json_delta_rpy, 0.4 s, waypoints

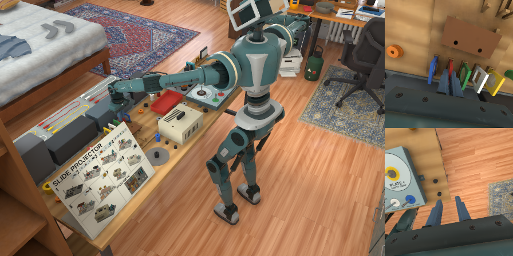R 391 -473 152, 1 0 -100, 26 -96 0, 31. L 473 548 57, 0 1 -100, -26 97 1, 5. Base. Camera -797 1195 1201, 55 -51 -67, -69 -73 -1

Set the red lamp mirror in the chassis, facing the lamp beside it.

{"right": {"position": {"x": -0.2, "y": 0.1, "z": 0.0}}, "left": {"position": {"x": 2.7, "y": -14.5, "z": 56.0}, "grip": 0.00}}
